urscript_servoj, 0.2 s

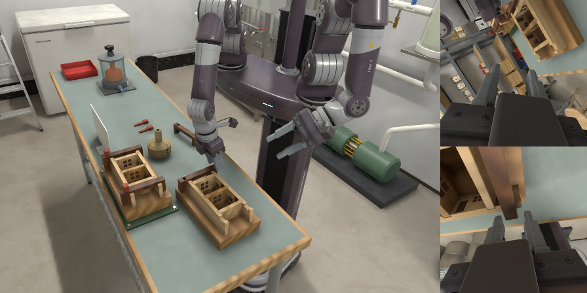R joints -31 42 24 89 16 36 29, 359 33 109, -24 5 -97, -21 -98 0, 34. L joints 49 7 33 131 -98 -55 -105, 342 240 274, 60 -54 -59, -9 68 -72, 44. Torso joints 836. Base. Camera 982 615 782, -60 -55 -58, -69 72 3
servoj([-0.5363, 0.7392, 0.4217, 1.5568, 0.2878, 0.6314, 0.5006]) # right
rq_move(163) # right
servoj([0.8631, 0.1193, 0.5686, 2.2891, -1.7122, -0.9586, -1.8382]) # left
rq_move(137) # left
set_torso([0.836])
set_base([0.000, 0.000, 0.0000])

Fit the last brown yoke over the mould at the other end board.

servoj([-0.4627, 0.6499, 0.4088, 1.6139, 0.2656, 0.6703, 0.5238]) # right
servoj([0.6508, 0.1144, 0.6147, 2.3387, -1.5142, -0.8680, -1.7393]) # left
set_base([0.000, 0.000, 0.0001])
